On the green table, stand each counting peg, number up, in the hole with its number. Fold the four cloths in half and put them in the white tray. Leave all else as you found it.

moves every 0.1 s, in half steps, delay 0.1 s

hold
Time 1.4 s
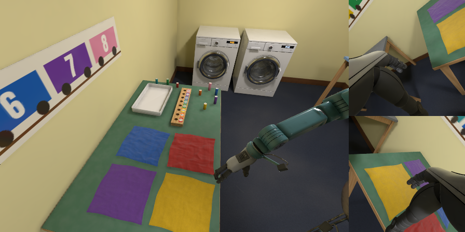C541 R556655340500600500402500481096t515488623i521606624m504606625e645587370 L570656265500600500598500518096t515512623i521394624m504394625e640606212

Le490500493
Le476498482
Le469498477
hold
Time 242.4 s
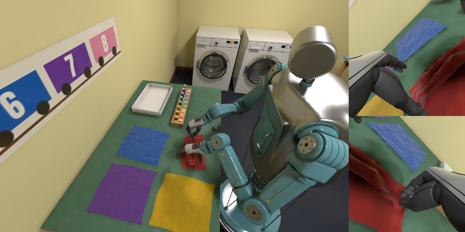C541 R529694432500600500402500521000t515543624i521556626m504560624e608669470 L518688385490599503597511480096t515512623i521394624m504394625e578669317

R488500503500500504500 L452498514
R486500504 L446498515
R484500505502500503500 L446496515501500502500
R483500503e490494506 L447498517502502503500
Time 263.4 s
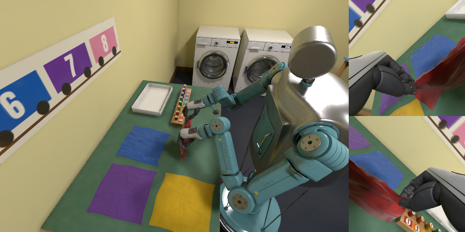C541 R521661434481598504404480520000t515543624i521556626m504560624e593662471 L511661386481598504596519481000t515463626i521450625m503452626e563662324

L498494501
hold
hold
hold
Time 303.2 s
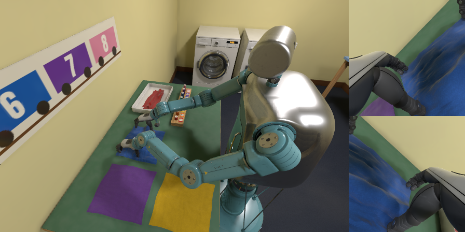C541 R451697449487599504405486528089t515495624i521598626m504599625e549651466 L436697401487599504595514472089t515505625i521401626m504401625e519651342

L500500500t501510498i500494499m500493500
L500498500t501513496i500493498m500492499
L503492501500500500500t501512496m500494500
L502486499499500498500t500504499
L506484499t499497501
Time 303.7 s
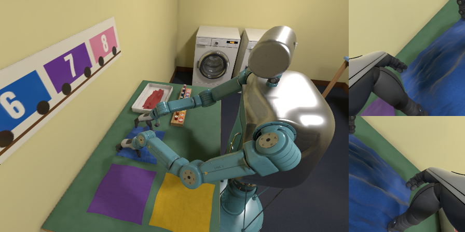C541 R451697449487599504405486528088t515495624i521598626m504599625e549651466 L437697401487599504595514472096t516516621i521397625m504394625e519651341

L514486496498500497500t499495502
L522494493
L525498494501500497500
Rt500502500 L520504494501500497500
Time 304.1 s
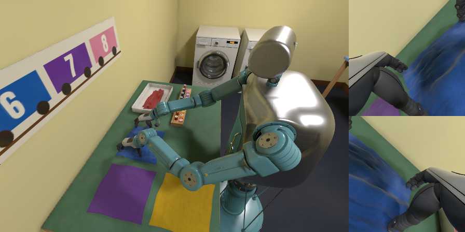C541 R451697449487599504405486528088t515496625i521598626m504599625e549651466 L440694400489599503595511472096t515513623i521399626m504394626e519652340

L514512496
Rt500501500 L506514499499500498500
L503512501
hold
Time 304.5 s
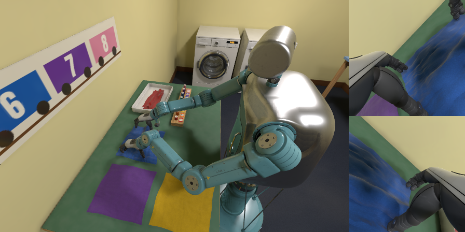C541 R451697449487599504405486528088t515496624i521598626m504599625e549651466 L443696399490599503595510472096t515512623i521399626m504394626e521655338

L500504500
hold
hold
Rt499501501
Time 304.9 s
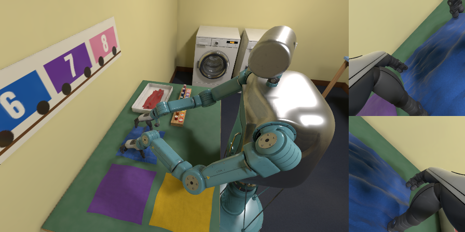C541 R451697449487599504405486528088t515496624i521598626m504599625e549651466 L443697399490600503595510472096t515512623i521399626m504394626e521655338

hold
Rt499500500 L500502500
L500504500
L500504500
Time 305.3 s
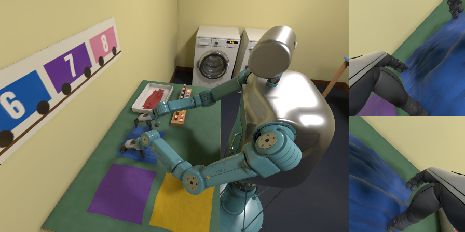C541 R451697449487599504405486528088t515496625i521598626m504599625e549651466 L443697399490600503595510472096t515512623i521399626m504394626e521655338

L500504500
L498504501
L498504501
Rt500499500
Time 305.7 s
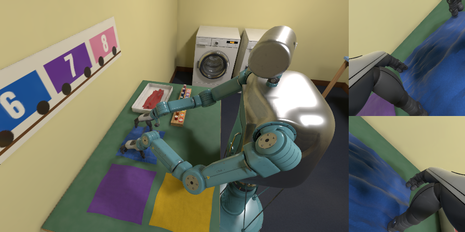C541 R451697449487599504405486528088t515496625i521598626m504599625e549651466 L443698399491600503595510472096t515512623i521399626m504394626e521655338

L500502500
L500504500
hold
L497502499
L494504501
L488504503t501499501
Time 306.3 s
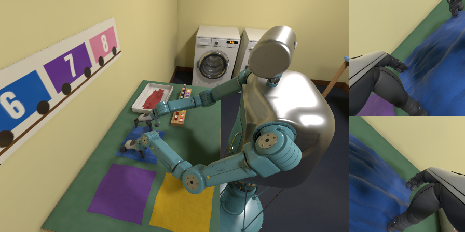C541 R451697449487599504405486528088t515496625i521598626m504599625e549651466 L443698399491600503595510472096t515514623i521399626m504394626e521655338

Rt500498499 L486502504t501497501
L486500504t501495502
L486500504
R500502500 L486502504t500496502
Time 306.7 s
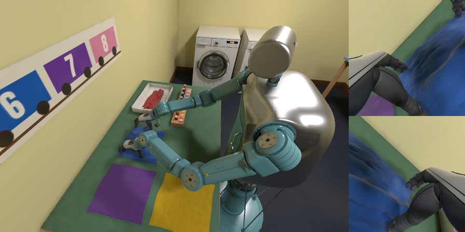C541 R451697449487599504405486528088t515495624i521598626m504599625e549651466 L440698400491600503595509472096t516514623i521399626m504394626e520653340

Rt499498500 L486502504
L484502505t500495502
L484502505t500494502
L486502504
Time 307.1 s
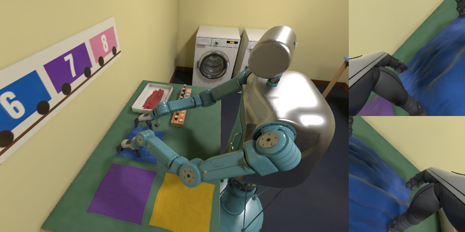C541 R451697449487599504405486528088t515495625i521598626m504599625e549651466 L437698401491600503595509472096t515513623i521399626m504394626e518651343

L488502503
L492502503
L496502500
Lt501495502
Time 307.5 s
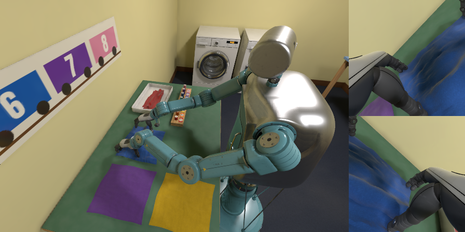C541 R451697449487599504405486528088t515496625i521598626m504599625e549651466 L435698402491600502595509472096t515513623i521399626m504394626e517649345

L498502501
hold
Rt500497499
L500500500500500500500
L498498501
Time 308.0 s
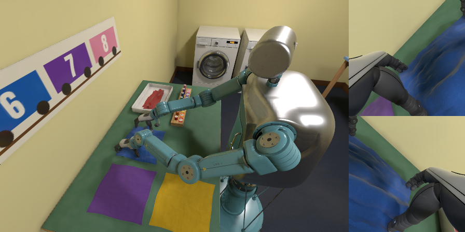C541 R451697449487599504405486528088t515496625i521598626m504599625e549651466 L435698402491600502595509472096t515512623i521399626m504394626e517648345

L498494501
L500486500500500500500t500499500
L506484499501500497500t499502500
L512486497500500496500t499504499
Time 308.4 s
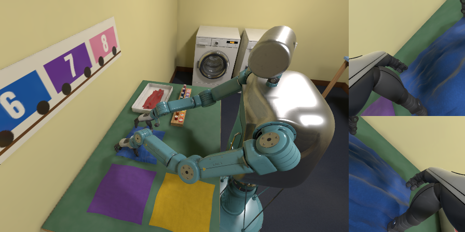C541 R451697449487599504405486528089t515495624i521598626m504599625e549651466 L435697402492600502595509472096t516508624i521399626m504394626e517648345

L519492493
L522496493498500497500
L524500492
L525502494500500496500
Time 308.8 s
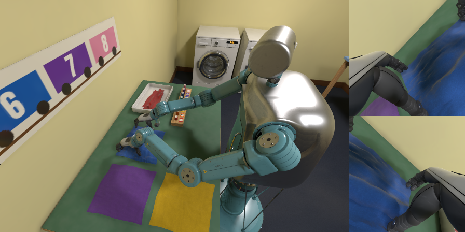C541 R451697449487599504405486528089t515495624i521598626m504599625e549651466 L439695401494600502596506471096t515512623i521399626m504394626e518651342

L520506494
L512512497
L504514500499500498500
L502512499
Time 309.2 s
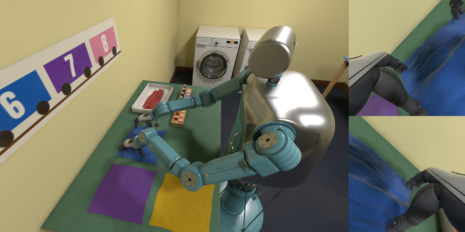C541 R451697449487599504405486528089t515495624i521598626m504599625e549651466 L443696400496600502596504472096t515512623i521399626m504394626e519653340

L500506500
hold
hold
hold
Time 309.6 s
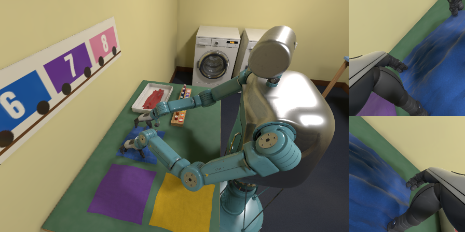C541 R451697449487599504405486528089t515495624i521598626m504599625e549651466 L443697399497600501596504472096t515512623i521399626m504394626e520653340

hold
Rt499498500 L500502500
L500504500
hold
L500502500
L500502500
L500504500
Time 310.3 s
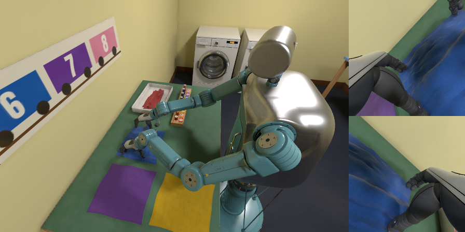C541 R451697449487599504405486528088t515495625i521598626m504599625e549651466 L443698399497600501596504472096t515512623i521399626m504394626e520653340

hold
hold
L498502501
L498504501t500499500i500497499m500502499
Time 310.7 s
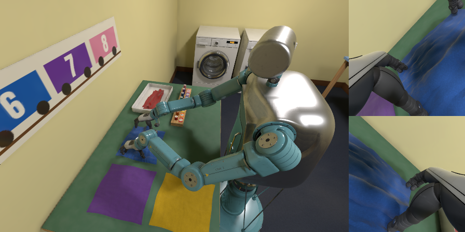C541 R451697449487599504405486528088t515495625i521598626m504599625e549651466 L443699399497600501596504472096t515512623i521399626m504394626e520653340

L497504502
Rt500498499 L496504500t500498501i500498500m500499500
L496504500t500493502i500501500m500501500
L494504501t500495502i500501500m500504501
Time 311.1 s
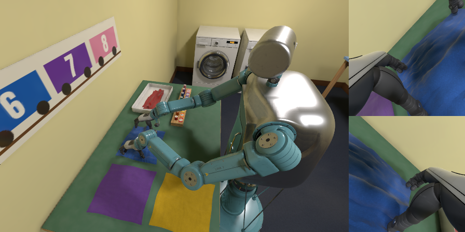C541 R451697449487599504405486528088t515495625i521598626m504599625e549651466 L442699400497600501596503472096t515513623i521398625m504395625e520653341

L494502501m500502501
L494502501t501491503i500504501m500502501
L494504501t501494501i500503500m500504500
L494504501i500504500m500503499
